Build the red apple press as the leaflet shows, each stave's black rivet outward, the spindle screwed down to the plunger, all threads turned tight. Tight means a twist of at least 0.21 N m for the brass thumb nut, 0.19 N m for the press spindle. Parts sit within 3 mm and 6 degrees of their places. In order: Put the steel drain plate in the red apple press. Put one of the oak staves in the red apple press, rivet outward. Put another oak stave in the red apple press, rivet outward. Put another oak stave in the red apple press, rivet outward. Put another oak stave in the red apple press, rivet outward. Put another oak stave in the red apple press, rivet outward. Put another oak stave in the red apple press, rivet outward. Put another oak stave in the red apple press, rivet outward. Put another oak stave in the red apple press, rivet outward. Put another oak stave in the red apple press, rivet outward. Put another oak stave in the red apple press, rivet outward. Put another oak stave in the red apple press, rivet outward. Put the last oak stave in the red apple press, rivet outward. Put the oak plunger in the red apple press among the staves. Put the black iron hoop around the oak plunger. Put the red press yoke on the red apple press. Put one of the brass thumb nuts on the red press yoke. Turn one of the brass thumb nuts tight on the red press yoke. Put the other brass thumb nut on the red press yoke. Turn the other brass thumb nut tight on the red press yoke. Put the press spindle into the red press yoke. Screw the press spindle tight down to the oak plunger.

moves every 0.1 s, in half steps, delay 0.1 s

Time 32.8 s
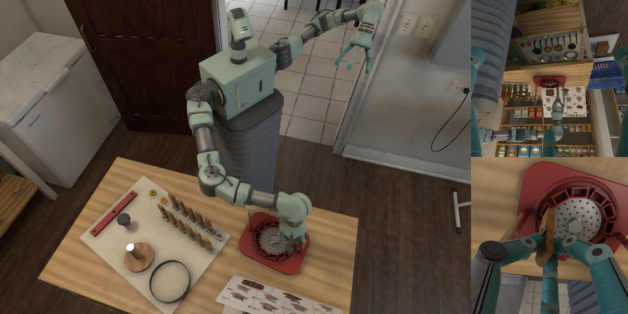C554 R539775354503600498425504566005t500485647i506505644m493505644e470713380 L621728535472582450595529494142t500582647i571459647m429459647e596717608

R498512496
R496510500
R496508502
R496506502
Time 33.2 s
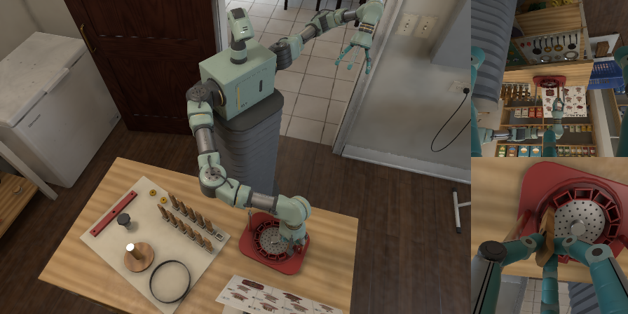C554 R539778353504600499425504566005t500485647i506505644m493505644e471715380 L621728535472582450595529494142t500582647i571459647m429459647e596717608

R498506501
R498512501
R497520499
R496528500
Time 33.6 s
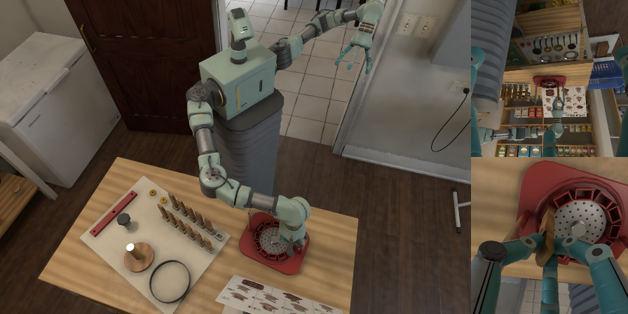C554 R539780353504600499425504566005t500485647i506505644m493505644e471716380 L621728535472582450595529494142t500582647i571459647m429459647e596717608

R496530500
R496524502
hold
hold
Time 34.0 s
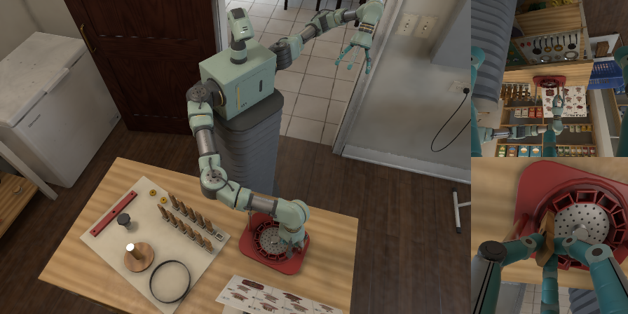C554 R539784353504600499425504566005t500485647i506505644m493505644e471718381 L621728535472582450595529494142t500582647i571459647m429459647e596717608

hold
Rt500515492i495494497m503495498
Rt500505498i499497499m500497499
Rt500499500i501500500m499500500
Rt500497500i502500500m498500500
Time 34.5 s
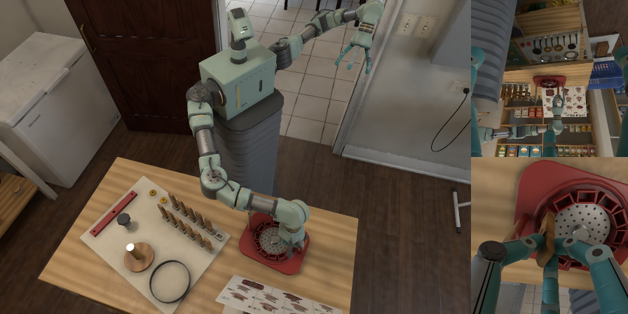C554 R539784353504600499425504566006t500484647i506506645m493506644e471719381 L621728535472582450595529494142t500582647i571459647m429459647e596717608

Rt500497500i504501500m497501500
Rt500496500i504502500m496502500
Rt500492499i512505501m490505501
Rt500494500m490505502
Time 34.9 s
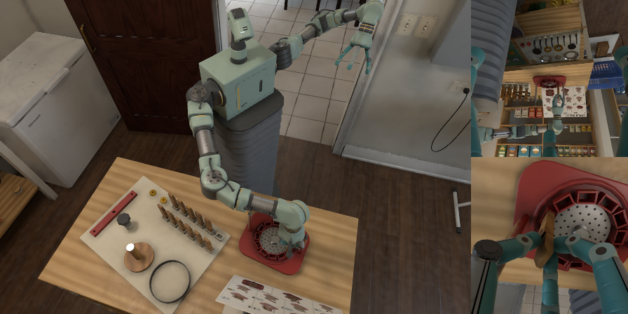C554 R539785353504600499425504566014t500480647i510507644m490507644e471719381 L621728535472582450595529494142t500582647i571459647m429459647e596717608

Rt500497500i509504502
Rm495502501
R496490500t500503500i501500501m499500501
R496454500500494500500t500504498i496497498m504497499
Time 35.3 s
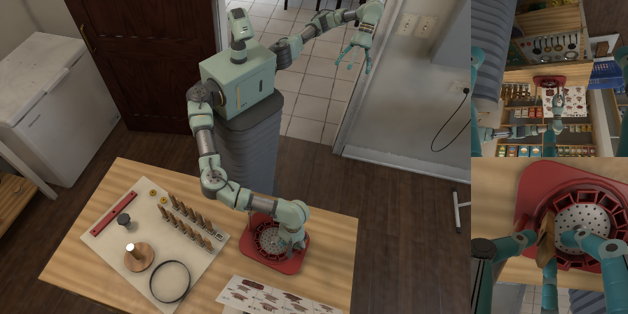C554 R539785353504600499425504566031t500475647i520512646m481512646e471719381 L621728535472582450595529494142t500582647i571459647m429459647e596717608

R493410499500486500500t500502500i499499500m501499501
R482364496500464500500t500505498i493496497m505497498
R461342493498442501500t500498501i502501501m499501501
R422346483499424503500t500499501i502501501m498501501
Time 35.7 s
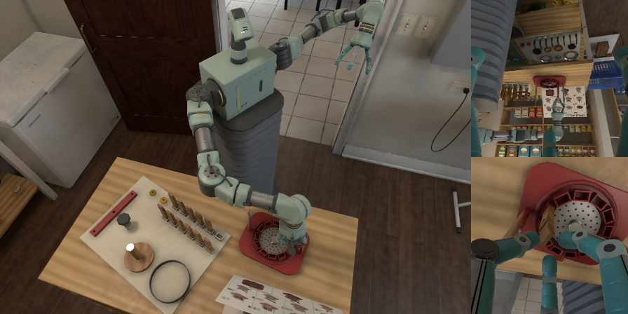C554 R538771352504600499419504558022t500480646i516509645m484510646e470712380 L621728535472582450595529494142t500582647i571459647m429459647e596717608

R383370476499416503500t500498501
R345414477499414503500
R322454484499412503500
R311494499499412503500
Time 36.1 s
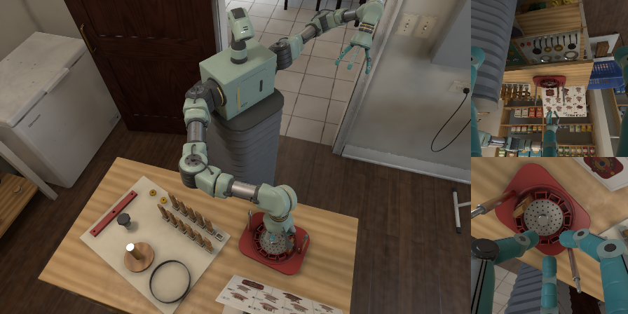C554 R521752349503600499402503518028t500478647i519511646m481511647e458698380 L621728535472582449595529494142t500582647i571459647m429459647e596717609

R310520509499412503500
R312542518499412503500
R317558523499412503500
R325580526500412504500
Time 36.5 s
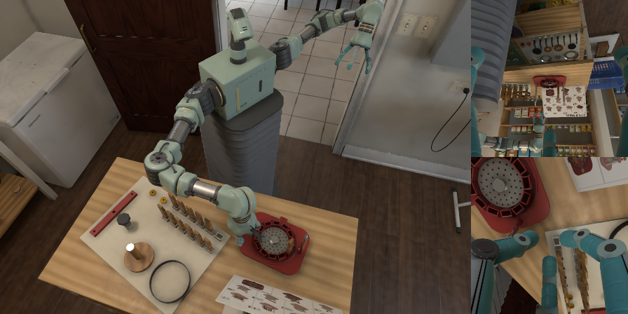C554 R492755350502600499404502472028t500478647i519511646m481511647e431697383 L621728535472582450595529494142t500582647i571459647m429459647e596717608

R336596526500412504500
R354612526502416504500
R376616525501422502500
R413588519501444502500
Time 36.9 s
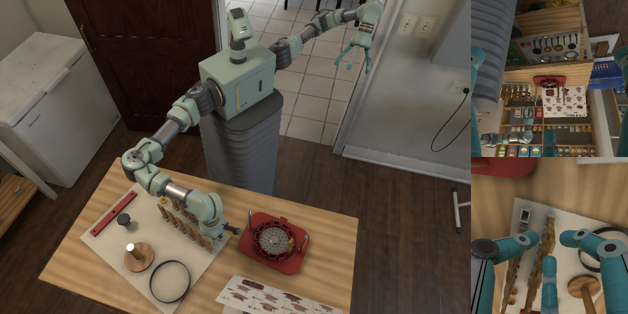C554 R467771353500600500427500432028t500478647i519511646m481511647e409705390 L621728535472582450595529494142t500582647i571459647m429459647e597717608

R452550511
R480518505
hold
hold
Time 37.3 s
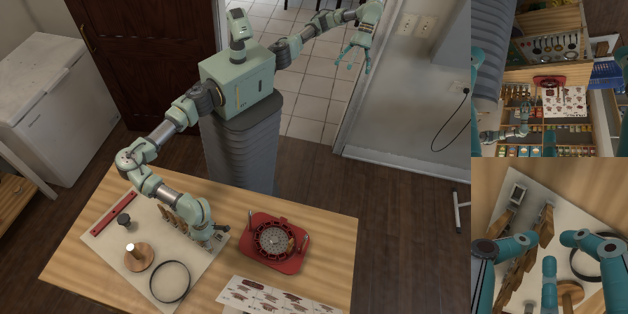C554 R459780355500600500441500419028t500478647i519511646m481511647e402709395 L621728535472582450595529494142t500582647i571459647m429459647e597717608

hold
R496514502
R496528502
R498542501
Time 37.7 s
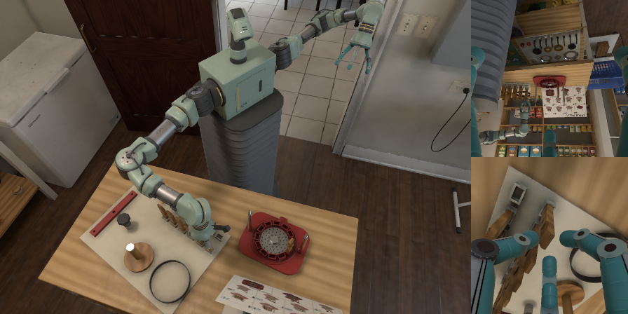C554 R458780355500600500441500419028t500478647i519511646m481511647e402709395 L621728535472582450595529494142t500582647i571459647m429459647e597717608

R500544500
R500534500
hold
hold
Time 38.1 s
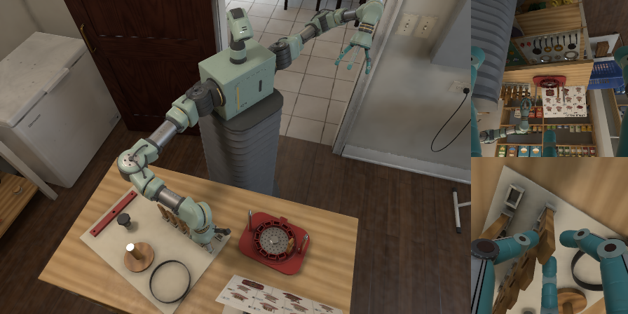C554 R459787355500600500441500419028t500478647i519511646m481511647e403711394 L621728535472582450595529494142t500582647i571459647m429459647e597717608

Rt500504500i497498500m504498500
Rt500505500i496498500m505497500
Rt500505500i496498500
Rt500505500i496498500m505497500
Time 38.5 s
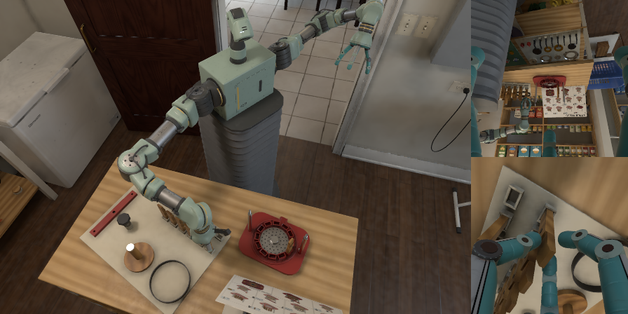C554 R459788355500600500441500419021t500482647i517509647m484509647e403711394 L621728535472582450595529494142t500582647i571459647m429459647e597717608

Rt500505500i496498500m505497500
Rt500505500i496498500m505497500
Rt500501499i499499499m502498498
Rt500506496i492495495m508494494
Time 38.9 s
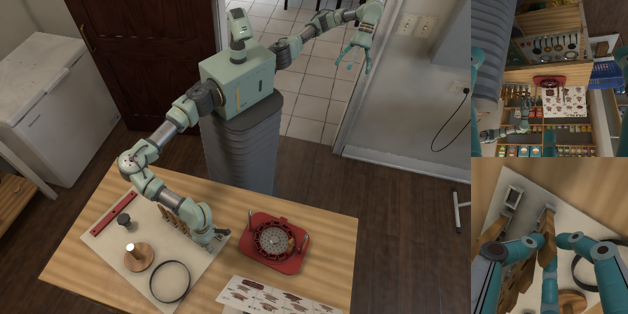C554 R459788355500600500441500419014t500485647i513508647m488508648e403711394 L621728535472582450595529494142t500582647i571459647m429459647e597717608

Rt500512493i486491491m514490490
Rt500516492i483489489m516489490
Rt500516492i489490492m512490492
Ri493491494m509490493
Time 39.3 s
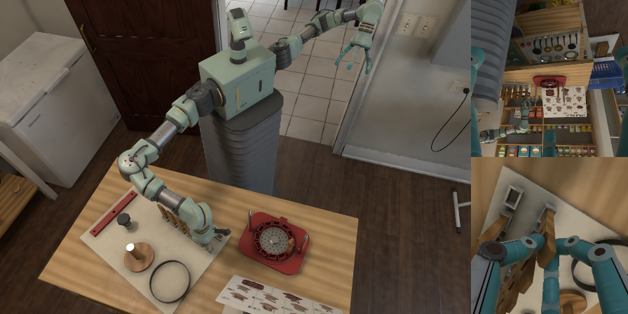C554 R459788355500600500441500419005t500486646i507506643m494506644e403711394 L621728535472582450595529494142t500582647i571459647m429459647e597717608

Ri493490494m508489493
Rt500515492
hold
Ri494489494m507488493
hold
R498492501
R498460501500502500500i495489495m506487494
R498424501500512500500i489492492m512491491
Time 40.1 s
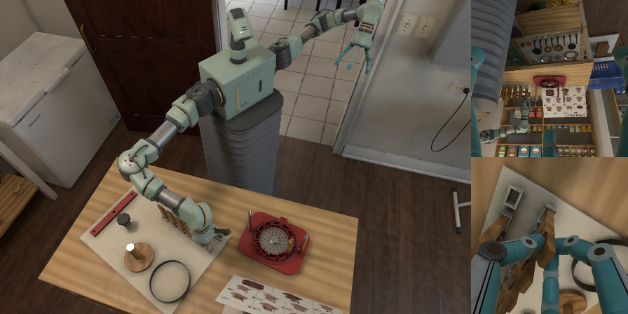C554 R459787355500600500441500419005t500485646i507506643m494506644e403711394 L621728535472582450595529494142t500582647i571459647m429459647e597717608

R501402502498546501500
R506396504498584501500
R514402506499614503500
R523406506501628502500
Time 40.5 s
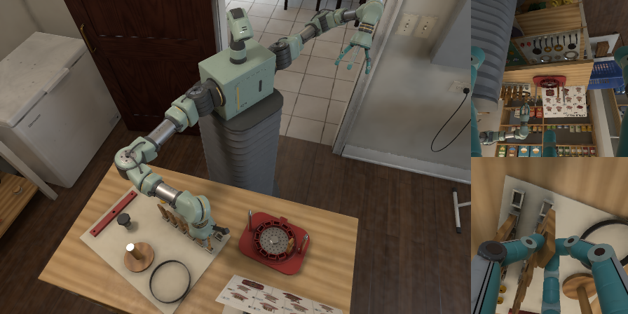C554 R459774355500600499422500437005t500485646i506506643m495506644e401709395 L621728535472582450595529494142t500582647i571459647m429459647e597717608

R534410510501634502500
R543416510498636501500
R552422514498636501500e542472477
R561428514498636501500e546466477
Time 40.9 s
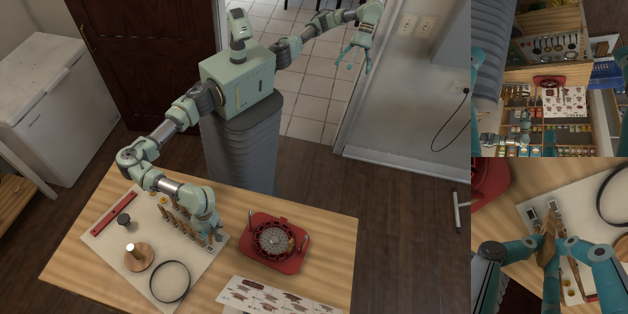C554 R464760356499600500400499503005t500485646i506506643m495506644e404705393 L621728535472582450595529494142t500582647i571459647m429459647e597717608

R567436518498636501500e557470471
R574446519499636503500
R581458519499636503500
R586470519498636501500
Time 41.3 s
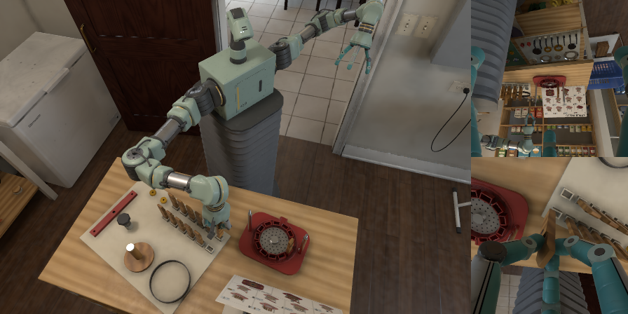C554 R475751358498600500427499568005t500485646i506506643m495506644e412701389 L621728535472582450595529494142t500582647i571459647m429459647e597717608

R589484520498636501500
R589494520496636502500
R587508521496636502500
R585520522496636502500
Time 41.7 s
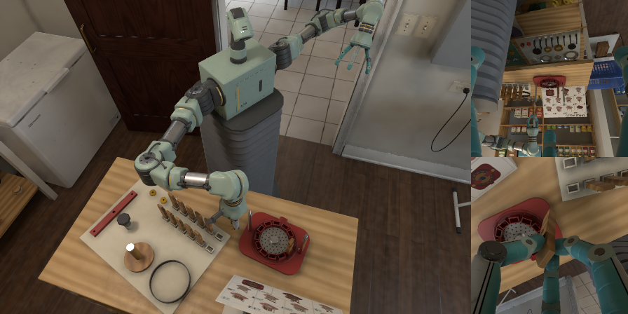C554 R489748361497600500490499600005t500485646i506506643m495506644e423700385 L621728535472582450595529494142t500582647i571459647m429459647e596716608

R581534522496636500500
R575546520496636500500
R567558518496636500500
R559566515496636500500
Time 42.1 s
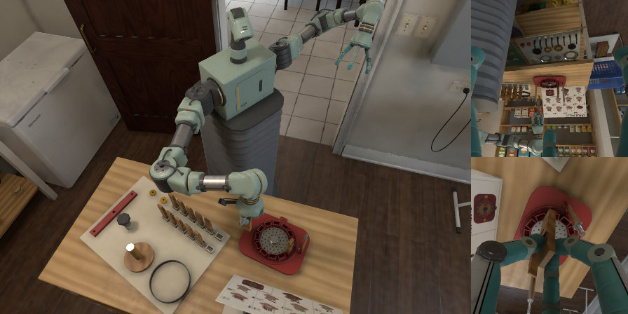C554 R502754364497600500559502581005t500485646i506506643m495506644e435705381 L621728535472582450595529494142t500582647i571459647m429459647e596716608

R549574513496636500500
R541580511496636500500i490491493m511489492
R529584508496626502500
R517584507498610501500
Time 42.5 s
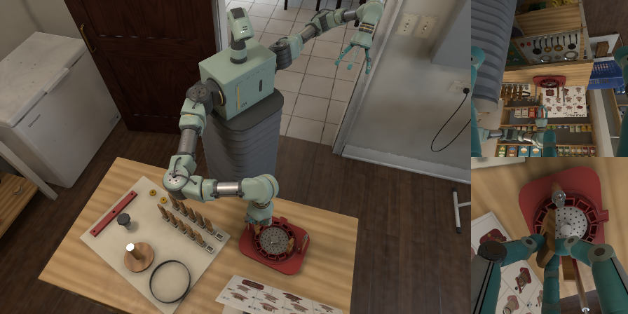C554 R510765366497600500598503522005t500485646i506506643m495506644e443716379 L621728535472582450595529494142t500582647i571459647m429459647e596716608

R506562504498576501500
hold
hold
R496502502499506498500
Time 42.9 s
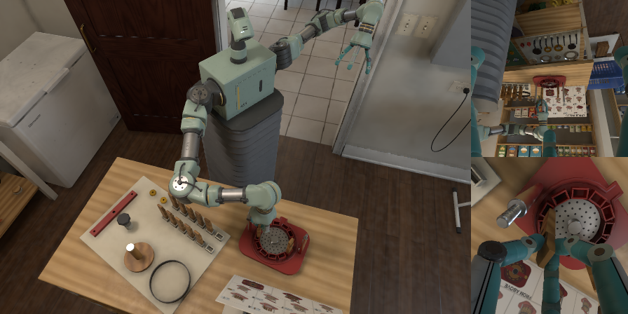C554 R512775367496600501598504482005t500485646i506506643m495506644e446725380 L621728535472582450595529494142t500582647i571459647m429459647e596717609

R496500502
hold
hold
R494504501499502503500
R490510503
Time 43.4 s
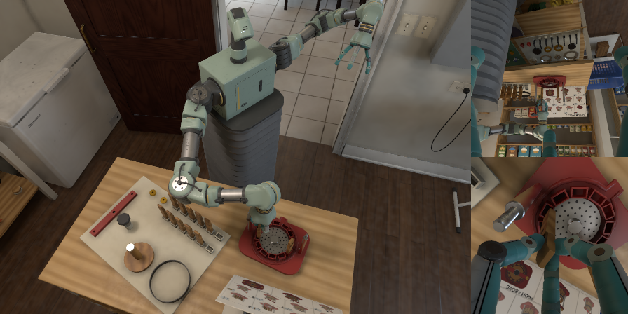C554 R512775367497600501598503480005t500485646i506506643m495506644e445726380 L621728535472582450595529494142t500582647i571459647m429459647e596717609

R490514503497502504500
R492512502
R494508501
R496506502500500500500
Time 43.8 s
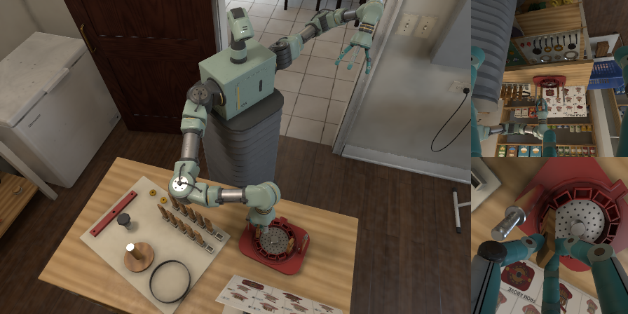C554 R511777367495600500598505479005t500485646i506506643m495506644e445727380 L621728535472582450595529494142t500582647i571459647m429459647e596717609

R496506502
R498506501
R498506501
R498508501
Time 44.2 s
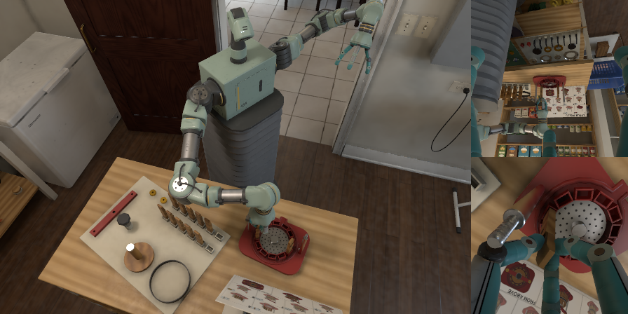C554 R511778367495600500598505479005t500485646i506506643m495506644e445728380 L621728535472582450595529494142t500582647i571459647m429459647e596716609

R496512502
R496520500
R496526500
R497530499
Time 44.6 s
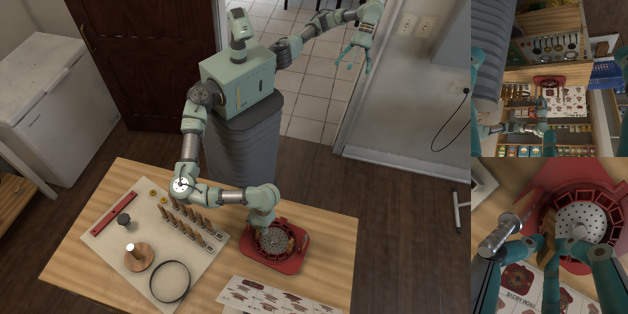C554 R511781367495600500598505479005t500485646i507506643m495506644e445729381 L621728535472582450595529494142t500582647i571459647m429459647e596716608

R498524501
hold
hold
hold
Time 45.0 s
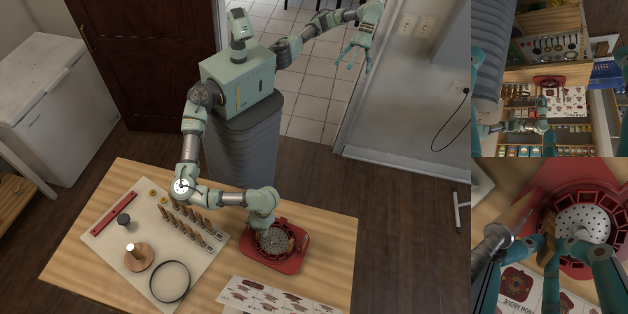C554 R511785367495600500598505479005t500485646i506506643m495506644e445731381 L621728535472582450595529494142t500582647i571459647m429459647e596717608

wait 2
Rt500508497i495495497m505494496
Rt500500501i499500500m501500500
Rt500498500i501501500m499501500
Rt500498499i502501500m498501500
Rt500497499i503502500m497502500
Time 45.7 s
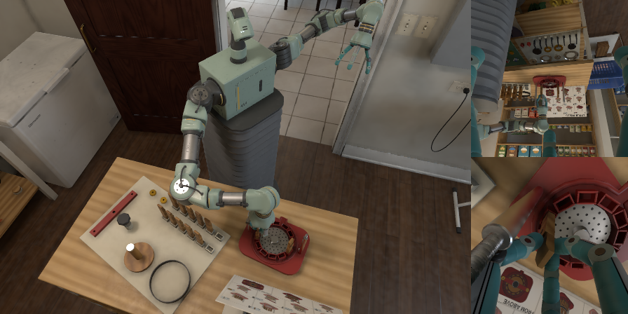C554 R511785367495600500598505479009t500483647i508507644m494507644e445731381 L621728535472582450595529494142t500582647i571459647m429459647e596716608

Rt500493500i508504501m490505501
Rt500493500i509504502m488505502
Rt500496500i509503502
Ri506502502m493502501
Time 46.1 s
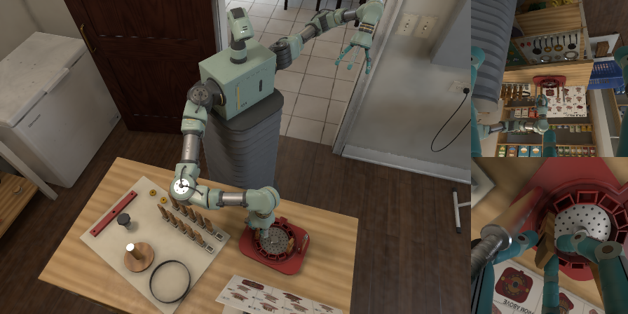C554 R511785367495600500598505479025t500476647i515510645m484511646e445731381 L621728535472582450595529494142t500582647i571459647m429459647e596716608

Ri504501501
R496478500500498500500t500502500i499499500m501498500
R496440500500494500500t500507498i492495497m509494497
R492396497502482499500t500503499i497498499m502498499
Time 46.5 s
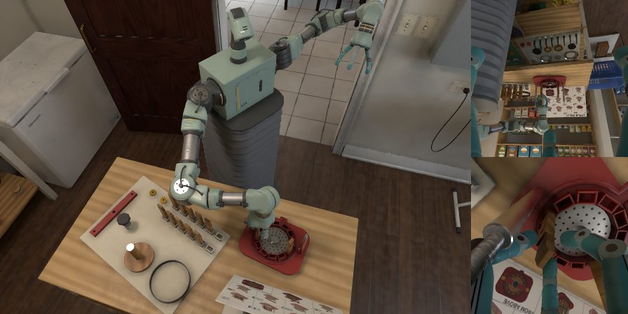C554 R511784367495600500598505480029t500477646i519511646m481512646e445731381 L621728535472582450595529494142t500582647i571459647m429459647e596716608

R484358495502464499500t500508497i491494496m508495496
R460346487503446496500t500497501i505502502m496502502
R426354477503434496500
R388388478503430496500t500495502
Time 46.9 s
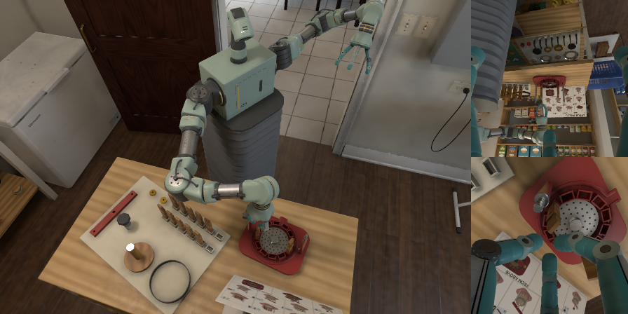C554 R508764366496600500600504499018t500481645i514508644m485508645e443719380 L621728535472582450595529494142t500582647i571459647m429459647e596716609

R356434490503430496500
R340486511503430496500
R336528535503428496500
R347562552504428498500
